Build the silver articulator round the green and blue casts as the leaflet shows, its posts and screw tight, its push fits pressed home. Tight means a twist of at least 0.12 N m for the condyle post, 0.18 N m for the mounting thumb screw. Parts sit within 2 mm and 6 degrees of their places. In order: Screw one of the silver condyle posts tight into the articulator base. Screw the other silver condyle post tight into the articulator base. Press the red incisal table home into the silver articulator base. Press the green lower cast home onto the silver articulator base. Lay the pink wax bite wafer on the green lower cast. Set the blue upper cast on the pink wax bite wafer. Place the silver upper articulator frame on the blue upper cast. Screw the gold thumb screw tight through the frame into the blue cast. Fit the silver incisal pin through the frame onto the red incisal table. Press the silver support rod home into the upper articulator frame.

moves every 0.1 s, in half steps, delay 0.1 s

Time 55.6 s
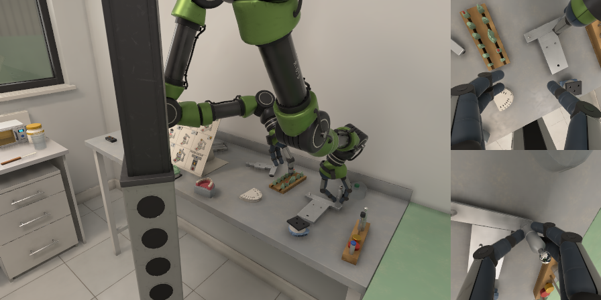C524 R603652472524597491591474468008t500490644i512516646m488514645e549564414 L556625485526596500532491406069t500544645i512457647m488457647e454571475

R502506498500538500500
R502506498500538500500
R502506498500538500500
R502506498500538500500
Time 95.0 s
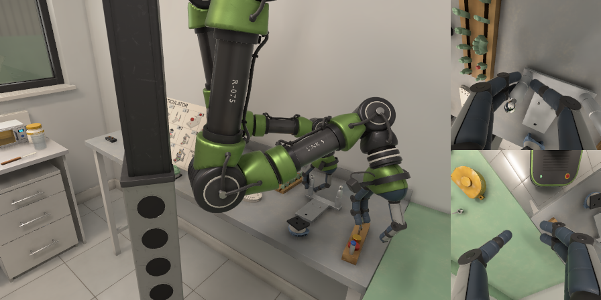C524 R584607378500600500468500595045t500469645i512530647m488530647e498576375 L586650490479597515580526446014t500515646i512485646m488483647e499577486

L496500498500550500500t500496498i500502499m500506498
L494500497500584500500t500492497i500505498m500508498
L492500497500610500500t500494498i500503498m500505499
L492498497500628500500t500494498m500504499
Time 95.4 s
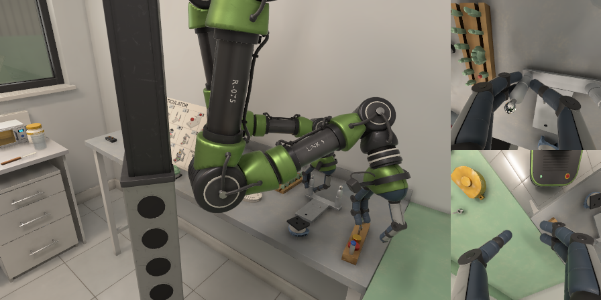C524 R584607378500600500468500595045t500469645i512530647m488530647e498576374 L586650490483596520562526426012t500514645i512486646m488484646e500577487

L490498499498634500500t500493497i500502499
L490500499498636500500t500492497m500506498
L490500501498636502500t500491497i500503499
L490498503500636502500i500504499m500507498
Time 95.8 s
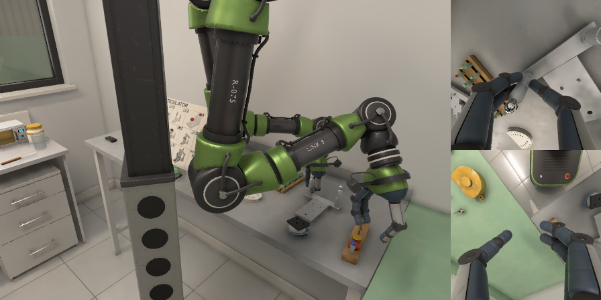C524 R584607378500600500468500595045t500469645i512530647m488530647e498576374 L586650490503597526492526404011t500514645i512487646m488484647e500577487

L493498505500634502500t500490496
L493498507500634502500m500508497
L495500509500634502500
L495498509500636502500
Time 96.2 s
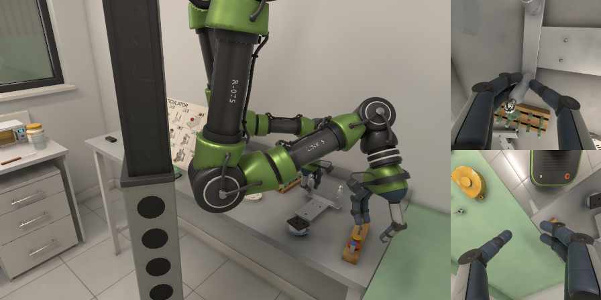C524 R584607378500600500468500595045t500469645i512530647m488530647e498576374 L585650490521596516424526441011t500513645i512487646m488484647e502577487

L497498506500636500500
L499498506500636500500
L499498506502634500500
L501498506502636500500
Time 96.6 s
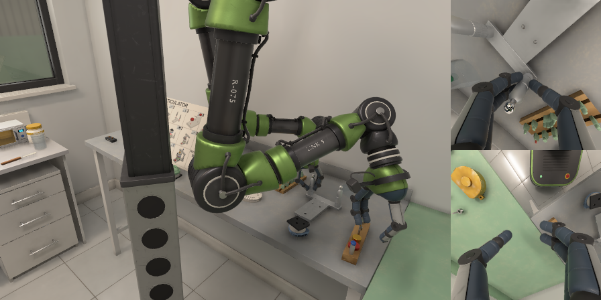C524 R584607378500600500468500595045t500469645i512530647m488530647e498576374 L585651491526596495405526516010t500513645i512487646m488484646e502576487

L502498504502636500500
L504498503502636500500
L504498502502636500500
L506498499502636498500
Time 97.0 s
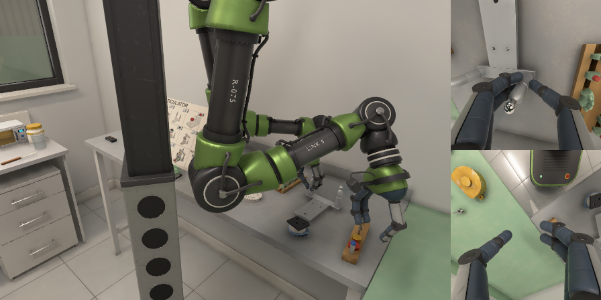C524 R584607378500600500468500595045t500469645i512530647m488530647e498576375 L585651492514597478447526581010t500513645i512487646m488484646e502577486

L506498497500636498500
L506498497500636498500
L505500495500636498500
L505500493500636498500
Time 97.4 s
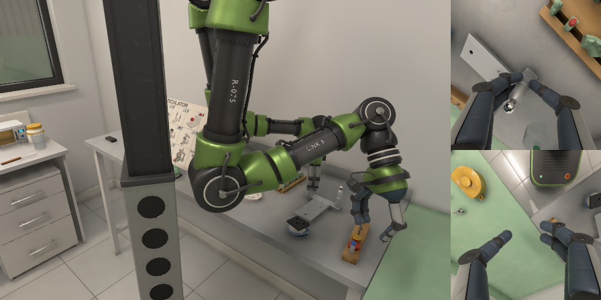C524 R584607378500600500468500595045t500469645i512530647m488530647e498576374 L586651492493596475523526594010t500513645i512487646m488484646e501577486

L505500493500632498500
L503498494500612496500
L501498494498586496500
L502498496498552498500
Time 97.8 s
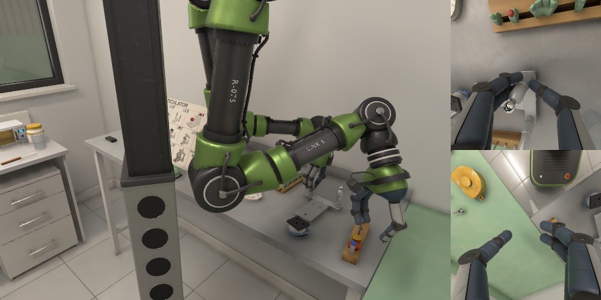C524 R584607378500600500468500595045t500469645i512530647m488530647e498576374 L586651492477596488583526549010t500513645i512487646m488484646e500577486

hold
hold
hold
hold
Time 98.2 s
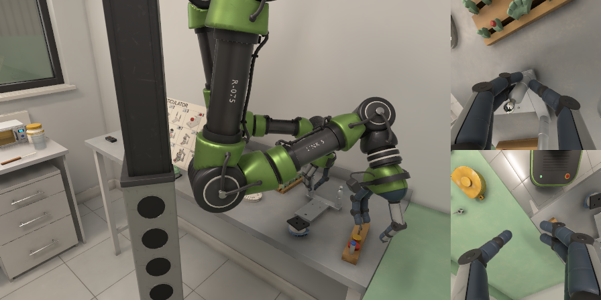C524 R584607378500600500468500595045t500469645i512530647m488530647e498576374 L587651491475597492592526529010t500513645i512487646m488484646e499577486

hold
L498498498500498498500t500494498i500503499m500507498
L498498500500492498500t500498499i500501499m500502499
L496498500500476500500t500501500i500499500m500499500
L496498502500452500500t500502500i500498500m500498500
L494498503500418500500t500503500i500496500m500497500
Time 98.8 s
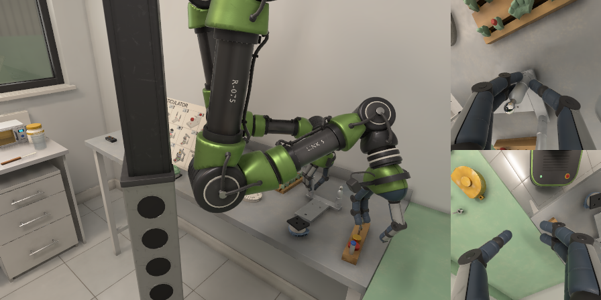C524 R584607378500600500468500595045t500469645i512530647m488530647e498576374 L587651492476597491591526534012t500514645i512487646m488483647e499577486

L495498505500390500500t500504500i500495500m500496500
L493500505500372500500t500507500i500493500m500495500
L493500505502366500500t500506500m500498500
L492500503502364500500
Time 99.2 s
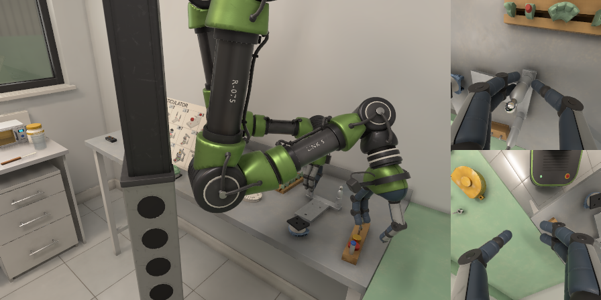C524 R584607378500600500468500595045t500469645i512530647m488530647e498576374 L586651492485596478556526578021t500518645i512482646m488479647e499577486

L492498501502364502500
L492498499500364502500
L492498497500364500500
L492500497500364500500
